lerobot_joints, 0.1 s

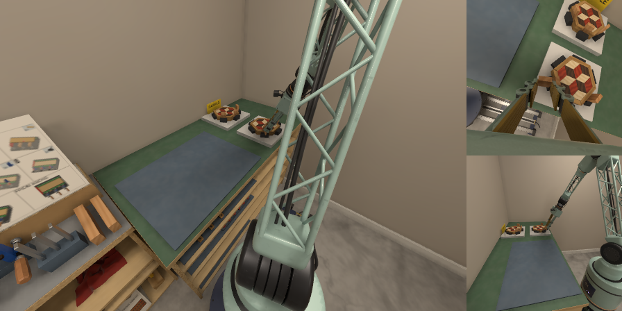R joints 73 22 119 45 34 -124, 361 -613 132, 44 -8 -90, 21 -96 19, 35. Torso joints 23. Base. Head -52 41. Camera 32 144 601, 47 -59 -66, -79 -62 0
{"j1.pos": 72.7, "j2.pos": 22.2, "j3.pos": 119.4, "j4.pos": 44.8, "j5.pos": 33.8, "j6.pos": -124.4, "grip.pos": 20, "t1.pos": 22.8, "forward.pos": 0.0, "left.pos": 0.0, "turn_left.pos": 0.0, "pan.pos": -51.9, "tilt.pos": 41.0}

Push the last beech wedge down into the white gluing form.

{"j1.pos": 78.0, "j2.pos": 26.3, "j3.pos": 114.6, "j4.pos": 52.0, "j5.pos": 40.2, "j6.pos": -127.8, "grip.pos": 15, "t1.pos": 22.7, "forward.pos": 0.0, "left.pos": 0.0, "turn_left.pos": 0.0, "pan.pos": -51.8, "tilt.pos": 41.1}
